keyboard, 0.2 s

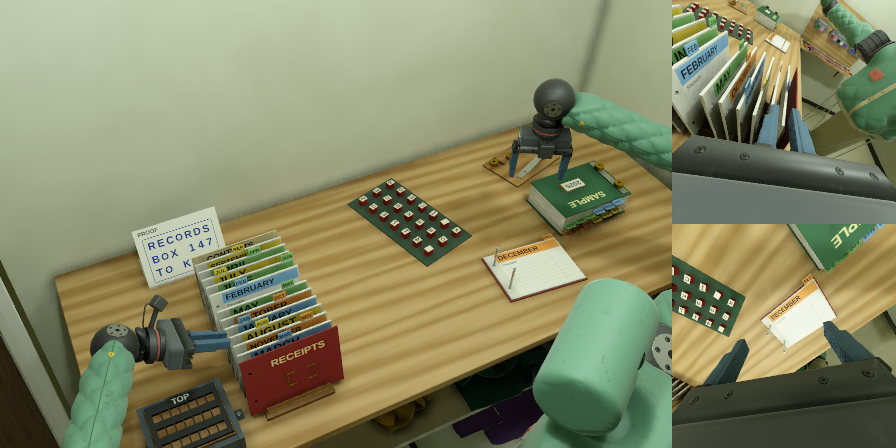R 468 1129 1330, 0 100 0, 100 0 -9, 102. L -232 1185 886, 88 34 33, 43 -26 -87, 16. Base. Camera 1388, 0 70 72, 100 1 0

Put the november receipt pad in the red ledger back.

L> a13 f41 s8 i2 j1
